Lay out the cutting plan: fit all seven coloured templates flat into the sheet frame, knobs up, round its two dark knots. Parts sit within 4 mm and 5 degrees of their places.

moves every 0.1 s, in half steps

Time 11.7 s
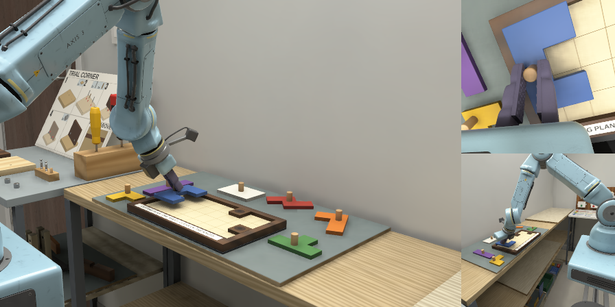C513 R474587541544584531558501418013e458474482

hold
R500500500
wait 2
R500502500500502498500
R500504502
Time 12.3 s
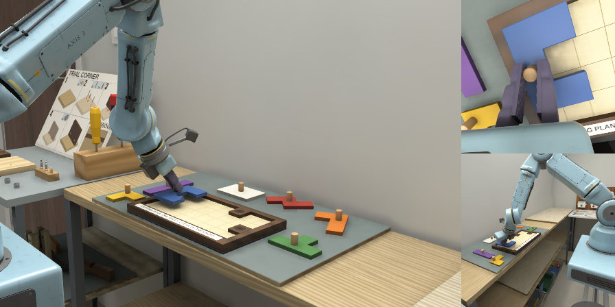C513 R474587540544584531557501418013e458474482

R500508502
R500508500
R500510500
R500508502
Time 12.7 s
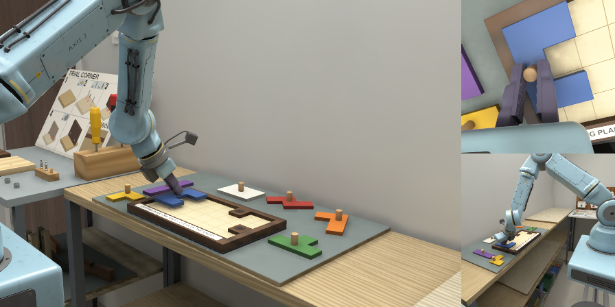C513 R474589541545584531557500418013e459476483

R499506504
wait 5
R500500502
hold
hold
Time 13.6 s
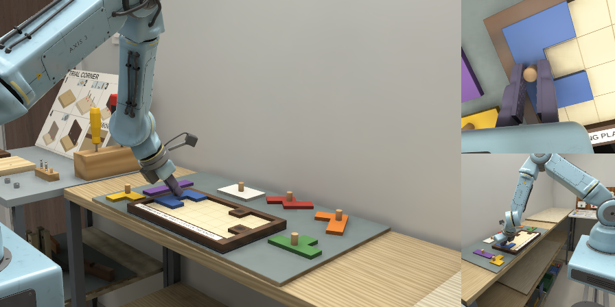C513 R474590541545584531557500418013e459477484

R498500501500500500510
hold
hold
hold
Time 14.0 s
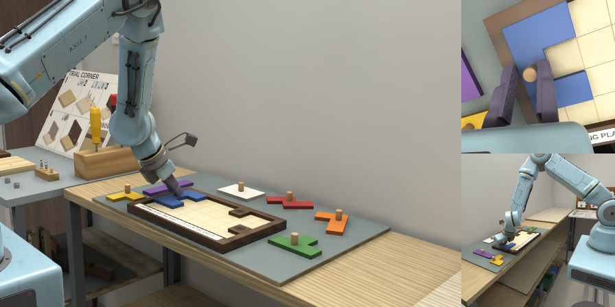C513 R474590541545584531557500417023e459477484

R500498502
R500488500
R500474498
R500454502
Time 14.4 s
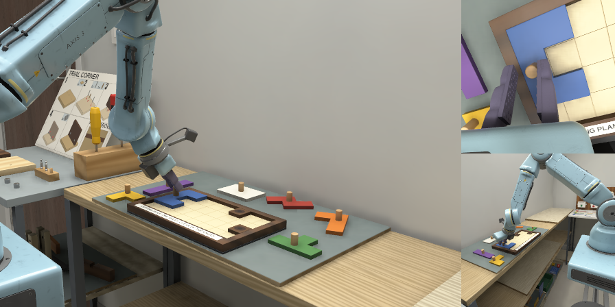C513 R474587541545584531557500418023e457474483

R496440516500504500500
R487452546498510501500e462480511
R478474579497516505500e468510537
R475500593497518505500e478536556
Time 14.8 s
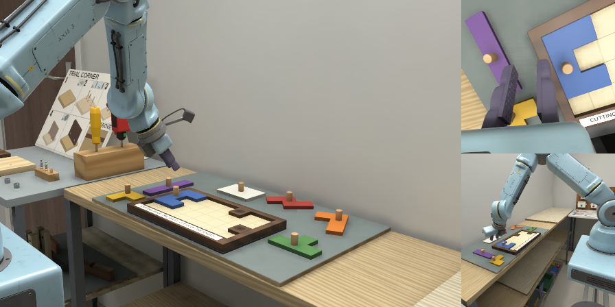C513 R471577553545585526549500413023e450471486

R477514587497516503500
R480526571497514503500
R485532552499510504500
R491528529500506502500
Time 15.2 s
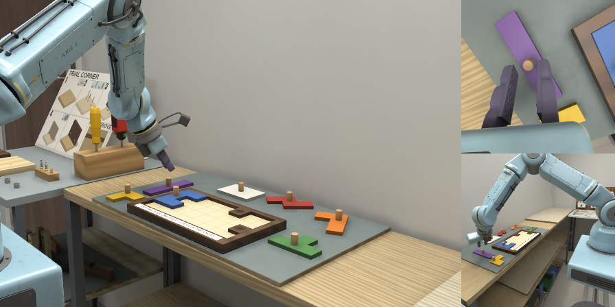C513 R467583567545587520541500409023e447481497

R497522512
R499512504
hold
hold
hold
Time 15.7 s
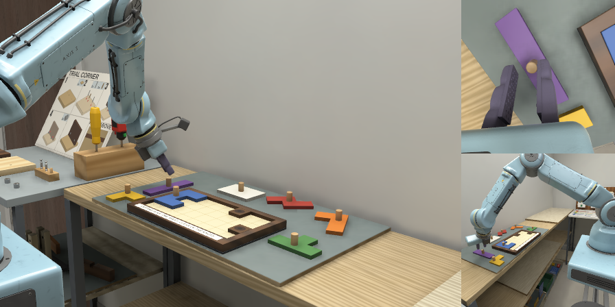C513 R466585568545587520541500409023e447484499

R500512500
R500522500
R500530502
R500528502
